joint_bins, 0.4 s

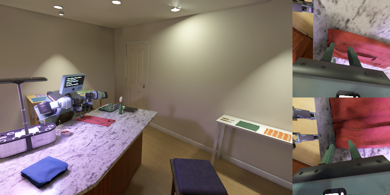R joints 150 39 -94 128 -62 74 -16, 358 -80 53, -6 24 -97, 97 22 0, 40. L joints 134 34 -75 127 105 -81 16, 372 43 70, 6 -34 -94, 98 17 0, 40. Torso joints 310. Base. Camera 1607 -1334 727, -32 92 -25, 94 34 5

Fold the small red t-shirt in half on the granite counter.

125 131 122 136 116 117 151 93 123 120 120 139 116 137 135 92 128 128 128 128
